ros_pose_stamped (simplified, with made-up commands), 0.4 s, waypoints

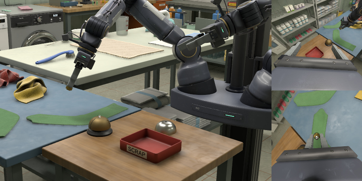R 568 -398 131, 46 -18 -87, -72 -65 -24, 23. L 500 22 312, 67 -61 -42, -73 -64 -23, 110. Camera 1676 624 581, -79 -53 -30, -56 83 2
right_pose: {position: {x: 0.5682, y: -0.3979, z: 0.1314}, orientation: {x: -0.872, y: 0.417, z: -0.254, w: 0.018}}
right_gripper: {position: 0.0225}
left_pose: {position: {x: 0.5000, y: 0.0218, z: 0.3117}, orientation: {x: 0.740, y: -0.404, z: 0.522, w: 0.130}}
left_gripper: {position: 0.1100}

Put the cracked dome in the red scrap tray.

right_pose: {position: {x: 0.5684, y: -0.3978, z: 0.1314}, orientation: {x: -0.872, y: 0.417, z: -0.254, w: 0.019}}
right_gripper: {position: 0.0121}
left_pose: {position: {x: 0.5831, y: -0.0427, z: 0.3090}, orientation: {x: 0.761, y: -0.334, z: 0.549, w: 0.091}}
